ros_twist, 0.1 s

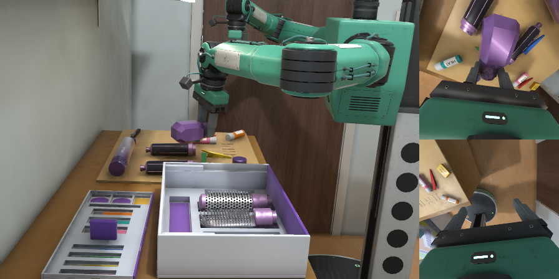R 458 -253 242, 0 0 -100, 0 -100 0, 110. L 490 270 117, 11 -13 -98, 60 -78 17, 42. Base. Camera 338 1508 448, 11 -95 -28, -99 -12 5

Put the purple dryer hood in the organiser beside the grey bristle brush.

right_twist: {linear: {x: 0.000, y: 0.000, z: 0.000}, angular: {x: 0.00, y: 0.00, z: 0.00}}
right_gripper: {position: 0.110}
left_twist: {linear: {x: -0.135, y: 0.238, z: 0.032}, angular: {x: -0.05, y: -0.06, z: -0.46}}
left_gripper: {position: 0.032}
cmd_vel: {linear: {x: 0.000, y: 0.000}, angular: {z: 0.00}}
